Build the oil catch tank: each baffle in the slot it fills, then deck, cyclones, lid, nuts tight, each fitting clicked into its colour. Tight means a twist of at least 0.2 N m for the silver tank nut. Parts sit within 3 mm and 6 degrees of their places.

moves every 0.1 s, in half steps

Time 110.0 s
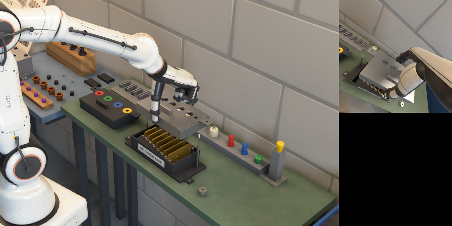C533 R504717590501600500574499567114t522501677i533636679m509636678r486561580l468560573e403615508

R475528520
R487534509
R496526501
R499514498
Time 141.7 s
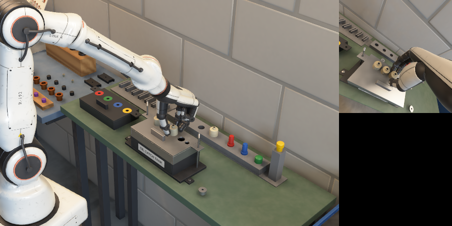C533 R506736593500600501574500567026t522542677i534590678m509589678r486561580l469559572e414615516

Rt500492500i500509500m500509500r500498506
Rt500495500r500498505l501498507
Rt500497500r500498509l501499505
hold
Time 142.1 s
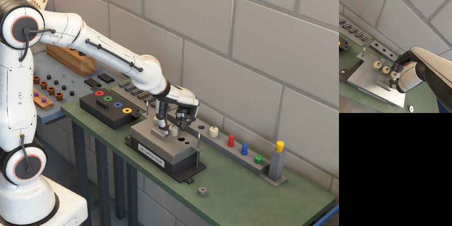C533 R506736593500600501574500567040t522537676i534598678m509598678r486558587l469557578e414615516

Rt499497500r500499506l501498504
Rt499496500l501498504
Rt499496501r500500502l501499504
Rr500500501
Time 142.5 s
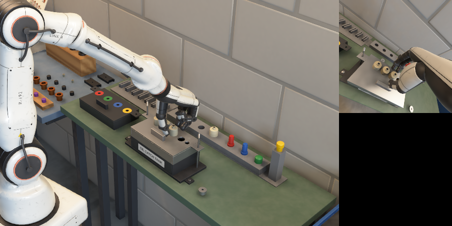C533 R506736593500600501574500567041t522536676i534599678m509598678r486557593l470555584e415615516

R499500498t499495501l500500502
Rl500500501
hold
Rt499495501
Rt499494501
R499490498
R499478498
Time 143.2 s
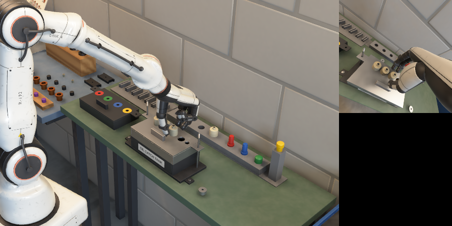C533 R506735593500600501574500567043t521534677i534599678m509598678r486557593l470555584e414615516

R499462498t499495500
R502452501
R512456508t500501499
R523476515500500500500t500504500
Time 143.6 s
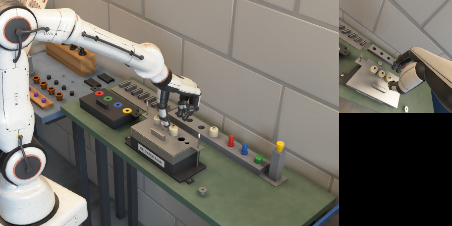C533 R508726594500600501574499567046t521531677i534599678m509598678r486557593l470555584e411615514

R542494525
R559506534
R573514543t500501500
R580516547
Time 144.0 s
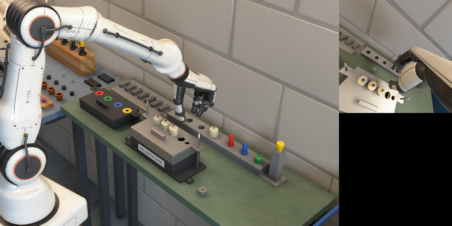C533 R519727601499600500574500567043t521534677i534599678m509598678r486557593l470555584e423617522

R583518550
R581518550
R567526539
R551536530
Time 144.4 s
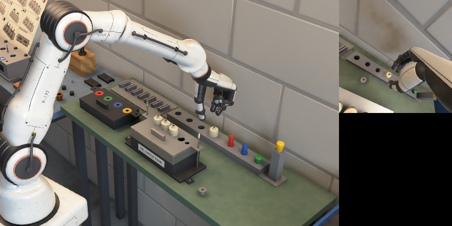C533 R537733612499600500574501567043t521535677i534599678m509598678r486557593l470555584e439624532

R533546521
R519550512
R507542504
R502528501
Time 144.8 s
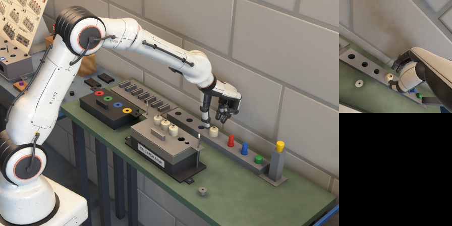C533 R541743615499600500574500567043t521535677i534599678m509598678r486557593l470555584e446629537

R499512498
R499504498
hold
hold
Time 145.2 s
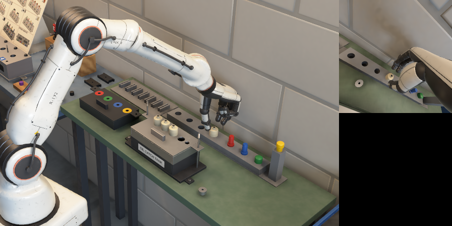C533 R542745615500600501574500567043t521535677i534599678m509598678r486557593l470555584e446630537

R498508499
R498516499
R498524499
R498526499
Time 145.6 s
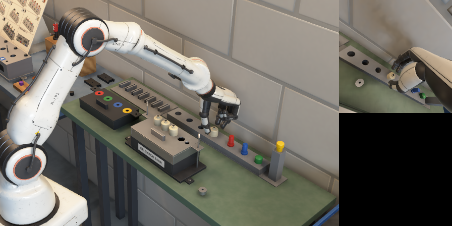C533 R542749615500600501574500567043t521535677i534599678m509598678r486557593l470555584e447631538

R496526499
R498518499
R499510498
hold
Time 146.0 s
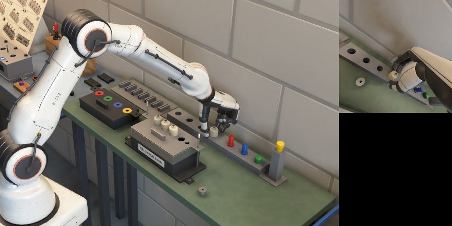C533 R541753615500600501574500567043t521535677i534599678m509598678r486557593l470555584e449632539

hold
Rt500504500i500496500m500498501
R498498499t500509500i500490500m500492501
Rt500513500i500487500m500488500
Rt500502499i499498499m500498499
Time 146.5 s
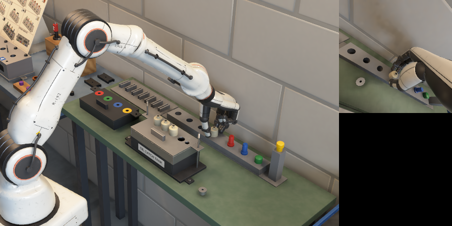C533 R541753615500600501574499567026t521543677i534589679m509590679r486557593l470555584e449632539

Rt501507498i499497499m500497498r500500499l500501499
Rt501512497i499495498m500495498r500500496l501501496
Rt502515496i499492498m500492498
Ri499492498r500500496l501501496
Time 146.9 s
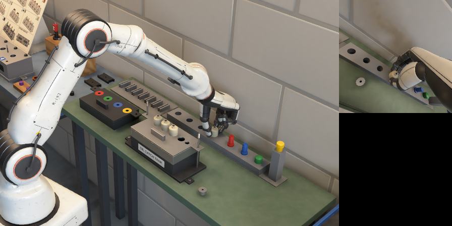C533 R541753615500600501574499567022t521546676i534589678m509589678r486557590l470556581e449632539

Rt501513496r500500496l501501497
Rr500500496l501501497
Rr500501496l500501497
Rr500501496l500501497
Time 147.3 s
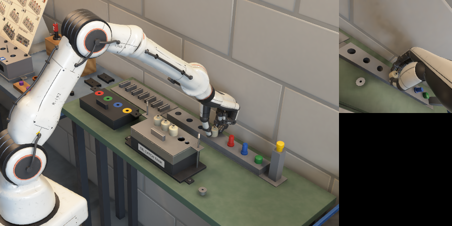C533 R541753615500600501574499567021t522546676i534588678m509588678r486557585l470557577e449632539

hold
Rr499501496l500501497
R498490499
R499478498
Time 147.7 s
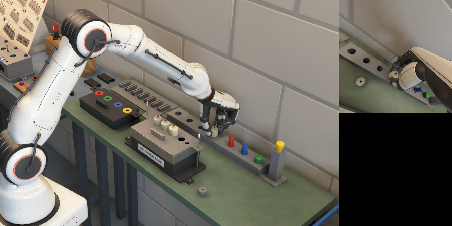C533 R541752615500600501574499567021t522546676i534588678m509588678r486558581l469559573e449632539

R497460497r500502499l500501499
R492450491
R482446482
R469452470r499502499
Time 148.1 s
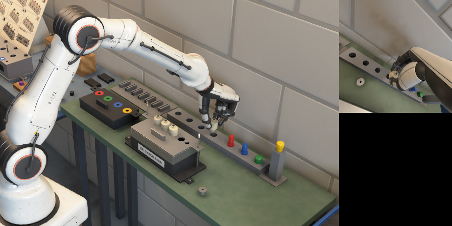C533 R540743613500600501574499567021t522546676i534588678m509588678r486560580l469560573e444628536

R455456457
R443460445
R436460437
R434462436
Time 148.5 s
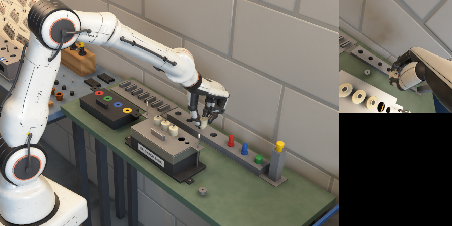C533 R530735604501600501574498567021t522546676i534588678m509588678r485561579l469560572e431620526

R434462436
R439466440
R451472449
R463484464
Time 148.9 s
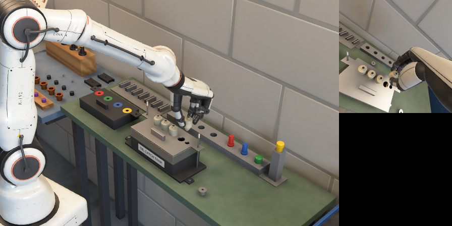C533 R517727591502600502574498567021t522546676i534588678m509588678r485561579l469560572e415615515

R476502476
R488518486498500501500
R494526494
R497522497
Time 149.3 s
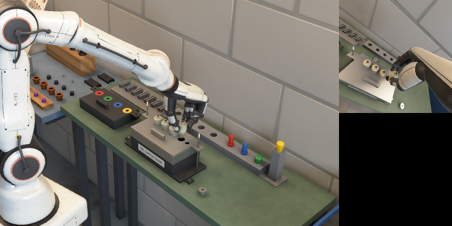C533 R512729586501600501574499567021t522546676i534588678m509588678r485561579l469560572e412615514

R499514498
R501506498
hold
hold
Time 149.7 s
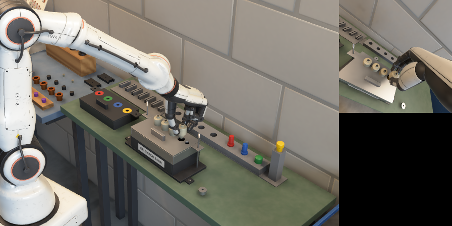C533 R512731586501600501574499567021t522546676i534588678m509588678r485561579l469560572e413615514

hold
R498510499
R496520499
R496524499
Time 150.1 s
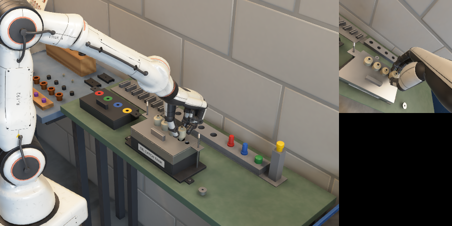C533 R512734586501600500574499567021t522546676i534588678m509588678r485561579l469560572e414615515

R498522499t500509498i499494499m500495498
R498514499t500503499i500498499m500498499
Rt500499500i500501500m500501500
Ri500502500
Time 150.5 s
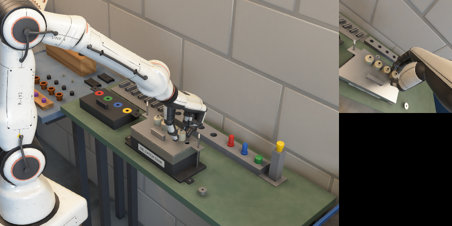C533 R512736586501600501574499567024t521544676i534589678m509589678r485561579l469560572e416615516

Rt501499500i500502500m500502500
Rt501498500i500503500m500503500
Rt500494500i500506500m500506500r500499502l500499502
Rt500492500i500507500m500507500r500500505l500500504
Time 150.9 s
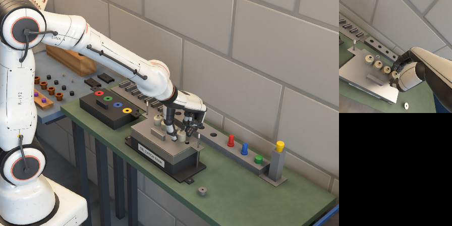C533 R512736586501600501574499567033t521540676i534594678m509594678r485560581l468559574e416615516

Rr500498505l500498505
Rr501495506l502497508
Rr501497506l502496505
Rr500498505l501498504
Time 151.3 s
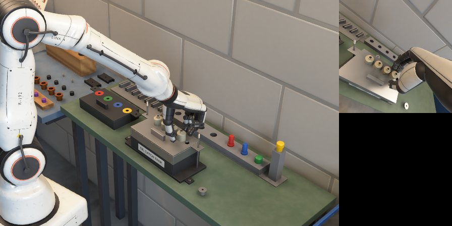C533 R512736586501600501574499567041t521536676i534598678m509598678r486556589l470556582e416615516

Rl500500503
R500500500r500500503l500500503
hold
Rt500499500r500501502
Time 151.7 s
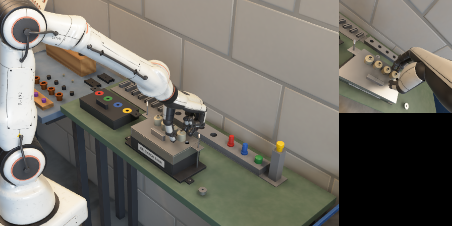C533 R512737586501600501574499567042t521535676i534598678m509598678r486556593l469555585e416615516

hold
R499496498r500501501
R501486498
R500474500
R498454501
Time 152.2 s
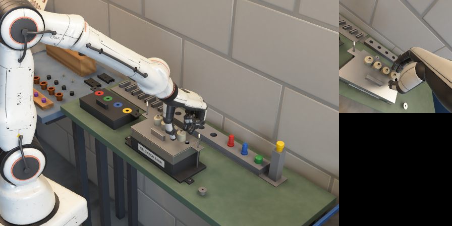C533 R512734586501600501574499567042t521535676i534598678m509598678r486557594l469555585e415615515

R494438505t500497500i500504500m500504500
R485440516t500491500i500509500m500509500
R473458527t500486500i500514500m500514500
R461476545t500484500i500516500m500516500
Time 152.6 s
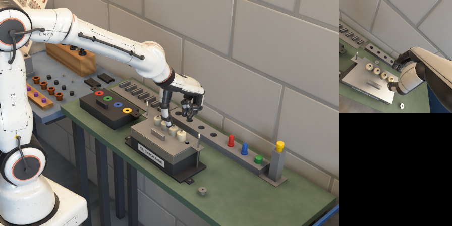C533 R508722589501600501574499567060t521526676i534607678m509607678r486557594l469555585e408615512

R452488556t500483500i500517500m500517500
R443498562t500483500i500517500m500517500
R442500562501498502500t500482500i500517500m500517500
R443498562t500482500i499516500m500516500
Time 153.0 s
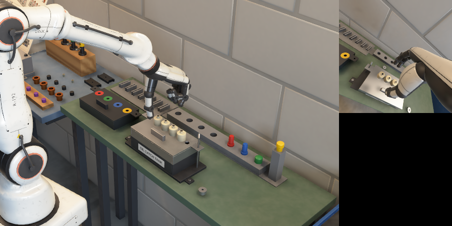C533 R497721602501600500574499567105t521504676i534630678m509630678r486557594l470555585e407615511

R443498562t500484500i499514500m500515500
R442500562502498501500i500509500
R443500562
R444500560
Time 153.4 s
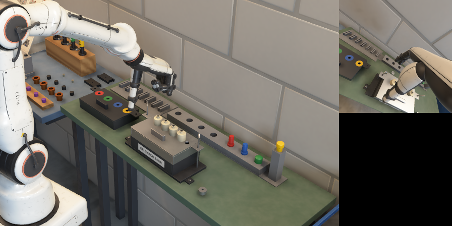C533 R486721614501600500574499567136t521488676i534645678m509644678r486557594l470555585e408615513

R443498562501498502500
R443498562
R444500560
R444500560
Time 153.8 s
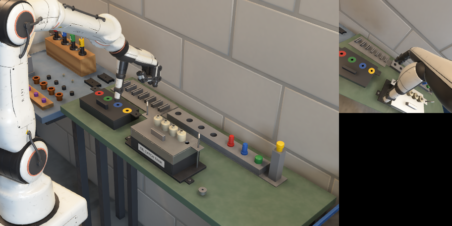C533 R474721628501600500573499568136t521488676i534645678m509645678r486557594l470555585e409615518

R444498560
R444498560
R444500560
R447508559501498502500
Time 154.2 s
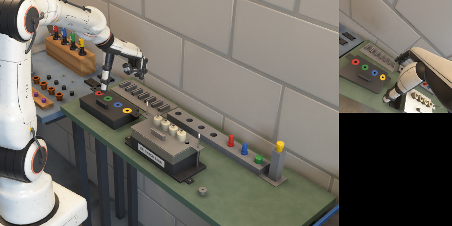C533 R461721642501600500574499568136t521488676i534645678m509645678r486557594l470555585e410616526

R447514557
R454526549
R463536539
R473544527502498501500
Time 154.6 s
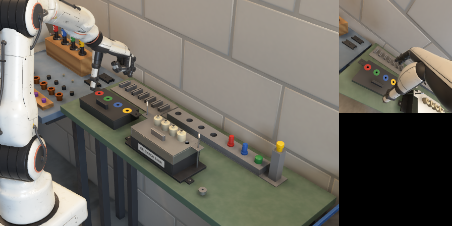C533 R450725654500600500573500568136t521488676i534645678m509645678r486557594l470555585e411619536

R482546519
R488550511
R493552504
R498554499
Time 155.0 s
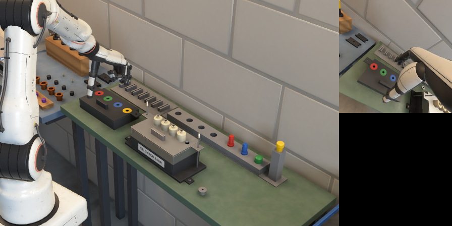C533 R446738659500600500572500569136t521488676i534645678m509645678r486557594l470555585e411622544

R501550498
R501540496
R501528496
R501514496
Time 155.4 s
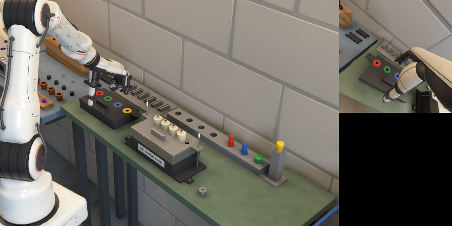C533 R446748659500600501572500569136t521488676i534645678m509645678r486557594l470555585e412624548

R501504498
hold
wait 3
R501498496
R502498494
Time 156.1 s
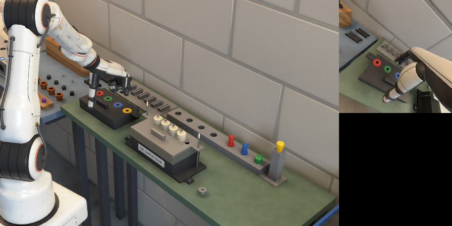C533 R446748659500600501572500569136t521488676i534645678m509645678r486557594l470555585e412624549

hold
hold
hold
R501506498
R501518498
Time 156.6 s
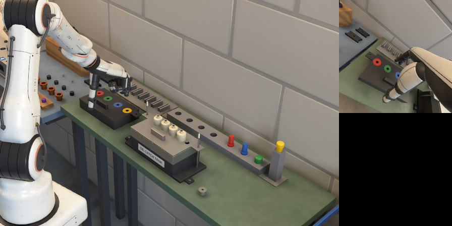C533 R446750659500600501572499569136t521488676i534645678m509645678r486557594l470555585e412624549

R501526496
R501530496
R501528498500500500500
R501520498
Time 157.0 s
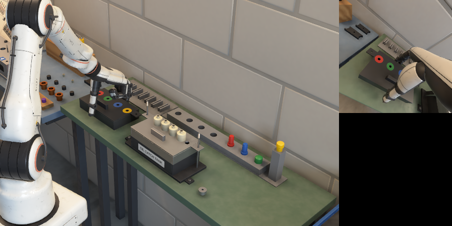C533 R446756658500600500573500569136t521488676i534645678m509645678r486557594l470555585e413626552

R501510496
R501500496500500500500
hold
Rt500503500i500499500m500497500
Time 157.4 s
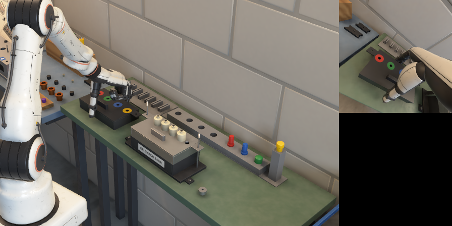C533 R446757658500600500572500569136t521488676i534645678m509645678r486557594l470555585e413626553

R501498498t500509500i500494500m500492500
Rt500512500i500490500m500488500
Rt500511500i500490499m500489500
Rt500501500i500492499m499500500
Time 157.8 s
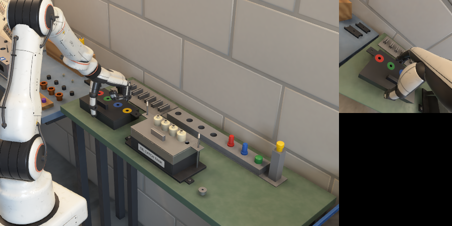C533 R446757658500600500572500569117t521498676i534636678m509636678r486557594l470555585e413626553

Rt500515502i499497501m499493500r500500498l501500498
Rt501532502i499490503m499486500r500500496l501501496
Rt502545499i499483503m500480499r500500496
R501498498i499481502r500500496l501501496
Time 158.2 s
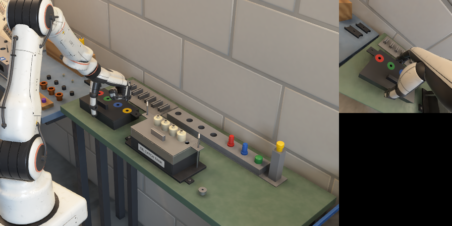C533 R446757658500600500572500569114t521501677i534636679m509636678r486557590l470556581e413626553

Rm500478499r500500496l501501497
Rr499500496l500501497
Rr499501496l500501497
hold
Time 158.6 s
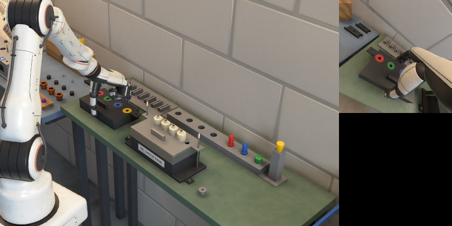C533 R446757658500600500572500569114t521501677i534636679m509636678r486557585l470558577e413626553

R501500498m500478498r500501496l500501497
hold
R501498498r500501497l500501497
R501488498
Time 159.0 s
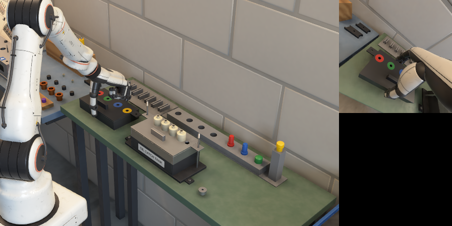C533 R446757658500600500572500569114t521501677i534636679m509636678r486559581l469559573e413626553

R501474498t501541498i499481502r500502498
R500446500
R500420500
R501396498
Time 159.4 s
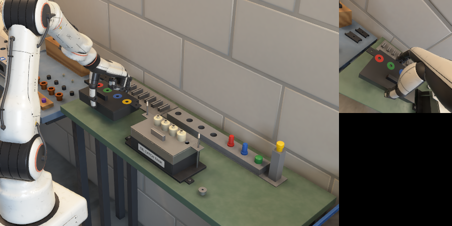C533 R446745658500600500573500569114t521501677i534636679m509636678r486560580l469559573e412624548

R503388497
R506386494500500500500
R510394486
R521408473
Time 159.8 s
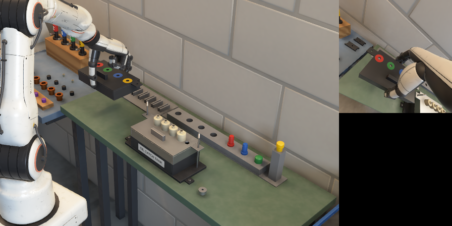C533 R448723656500600501573499569114t521501677i534636679m509636678r486560580l469559573e410619537

R532426457
R545446441
R557464430
R564480421500502500500
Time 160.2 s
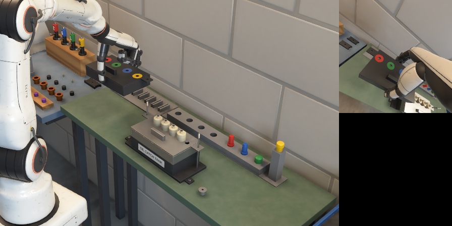C533 R458714643500600501573500569114t521501677i534636679m509636678r486560580l469559573e410616524

R565490415
R566494413
R566492413498502499500
R565494415
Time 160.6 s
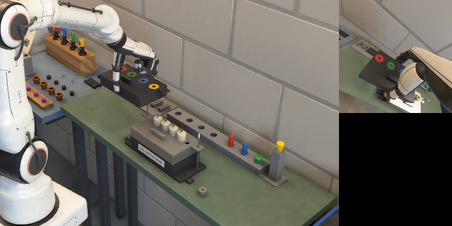C533 R473713625499600501573500568114t521501677i534636679m509636678r486560580l469559573e407615513

R565494415
R567494416498502499500
R565494417
R563496417
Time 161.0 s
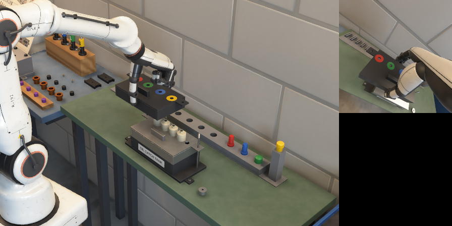C533 R487714607499600501574500568114t521501677i534636679m509636678r486560580l469559573e403615508

R562498421
R551506434
R538520451498502499500
R523538467
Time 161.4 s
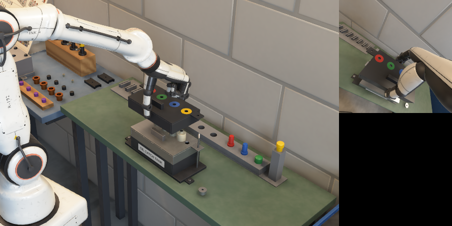C533 R498717594499600501574500567114t521501677i534636679m509636678r486560580l469559573e403615508

R514548481
R505542491
R501526496
R499510498
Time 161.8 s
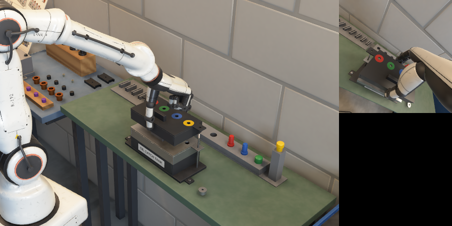C533 R499726593499600500574501567114t521501677i534636679m509636678r486560580l469559573e406615510

hold
hold
R498494499
hold
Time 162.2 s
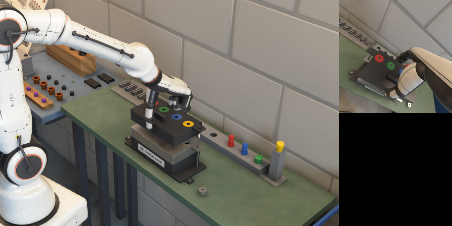C533 R499727593499600500574501567114t521501677i534636679m509636678r486560580l469559573e406615510

R501498498
R501506498502500499500
R499512498504500501500
R498512499
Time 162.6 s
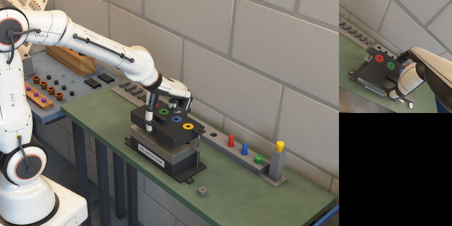C533 R499729593499600501574500567114t521501677i534636679m509636678r486560580l469559573e407615511

R498512499
R498512499
R499506498
R501500498
